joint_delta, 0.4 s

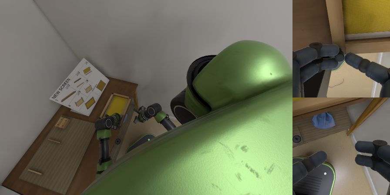R joints -3 -37 131 38 -78 55, 334 -141 876, 58 3 -82, 33 -92 20, 40, tips 0 -29 130, 12 28 130, -12 28 131. L joints -28 -13 114 23 -70 142, 370 28 836, -2 3 -100, 45 -89 -3, 8, tips 0 14 129, 12 -12 130, -12 -11 130. Torso joints 666. Base. Head -37 62. Camera 82 -39 1653, 38 -28 -88, -60 -80 0

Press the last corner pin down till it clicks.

R500500500500500500501t500500500i500500500m500500500 L500501505499495502505t500502500i500498500m500498500
